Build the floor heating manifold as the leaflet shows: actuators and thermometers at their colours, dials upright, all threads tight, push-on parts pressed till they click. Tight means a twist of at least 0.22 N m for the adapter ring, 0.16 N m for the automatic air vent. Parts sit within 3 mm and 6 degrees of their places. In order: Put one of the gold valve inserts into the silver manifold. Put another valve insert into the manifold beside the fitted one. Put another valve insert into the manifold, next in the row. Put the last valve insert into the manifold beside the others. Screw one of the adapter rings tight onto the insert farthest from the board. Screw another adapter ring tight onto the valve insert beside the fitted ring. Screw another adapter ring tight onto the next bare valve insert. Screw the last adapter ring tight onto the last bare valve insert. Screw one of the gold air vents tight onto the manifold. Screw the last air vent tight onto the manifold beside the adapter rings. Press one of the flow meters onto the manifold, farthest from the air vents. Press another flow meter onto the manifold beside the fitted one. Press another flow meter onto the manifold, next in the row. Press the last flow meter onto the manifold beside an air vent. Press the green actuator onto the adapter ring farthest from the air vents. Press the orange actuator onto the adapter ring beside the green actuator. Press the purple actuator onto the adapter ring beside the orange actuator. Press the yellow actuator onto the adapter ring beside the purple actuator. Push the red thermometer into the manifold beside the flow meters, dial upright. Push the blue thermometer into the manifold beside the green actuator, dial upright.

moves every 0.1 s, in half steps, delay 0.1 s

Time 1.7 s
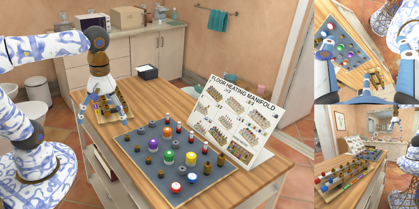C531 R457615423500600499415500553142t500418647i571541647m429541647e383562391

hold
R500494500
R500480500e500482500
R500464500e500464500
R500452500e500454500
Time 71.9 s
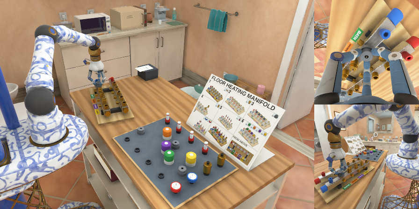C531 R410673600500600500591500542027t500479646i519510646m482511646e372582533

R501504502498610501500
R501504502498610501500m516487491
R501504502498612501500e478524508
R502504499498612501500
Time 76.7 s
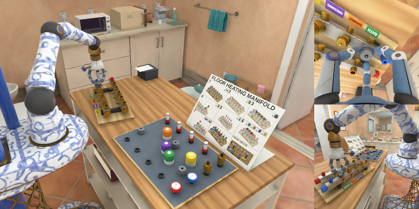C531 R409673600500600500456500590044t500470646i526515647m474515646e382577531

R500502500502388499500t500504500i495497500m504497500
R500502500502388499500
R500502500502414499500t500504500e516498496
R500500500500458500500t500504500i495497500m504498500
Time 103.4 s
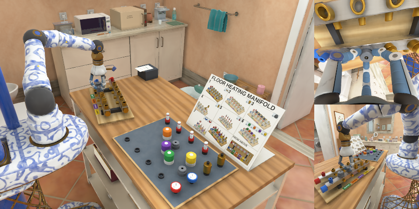C531 R415673584498600500469499405030t500477646i519512645m479511647e359586532

Rt500493500i507503501m495504500
R500502500t500492500m494504500
Rt500495500i504502501m495504500
Rt500499500m498502500
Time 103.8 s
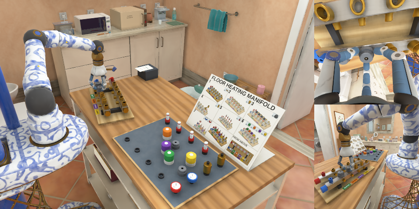C531 R415674585498600500469499405043t500470646i525514646m474514646e359587532

Rm501500500
hold
R500498500500478500500
R500496500503438501500
R500496500504408500500
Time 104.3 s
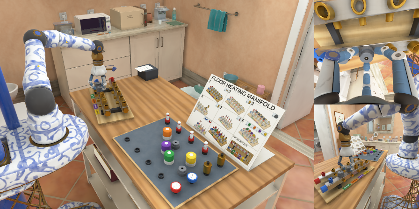C531 R415673585498600500475499403044t500470646i526515646m474515646e359586532

R499494498504398499500
R499494498504396499500e516478492
R500496500504396499500
R500498500504396500500
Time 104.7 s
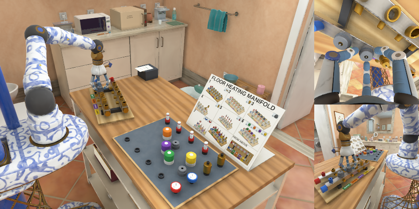C531 R415673584498600500545501411043t500470646i526515646m474515646e363581530

R500500500503396501500
R500498500502396499500e522482492
R500498500504396499500
R499498498504396499500
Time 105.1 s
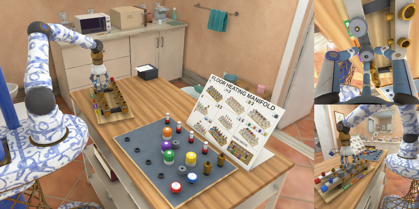C531 R415673585499600500595501467043t500470646i526515646m474515646e368576528

R499498498502396499500
R500498500502396499500e523486493
R501498502503398501500
R500498500503398501500
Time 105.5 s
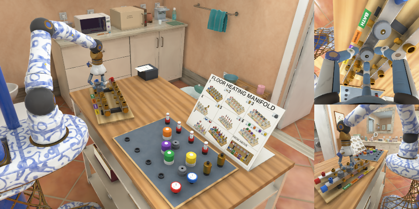C531 R415673584500600500590500543043t500470646i526515646m474515646e374572526

R502498499502396499500
R500498500502396499500
R500500500502396499500e523490493
R500500500502398499500
